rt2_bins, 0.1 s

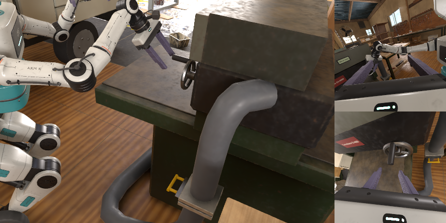R 690 -158 914, 62 -4 -78, -63 -63 -46, 62. L 429 85 1083, 9 -99 -7, -99 -8 -15, 128. Camera 339 -1089 1369, 30 75 -58, 95 -32 8

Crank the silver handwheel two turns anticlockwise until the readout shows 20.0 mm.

0 136 121 129 128 128 128 132 128 128 128 128 128 128 0
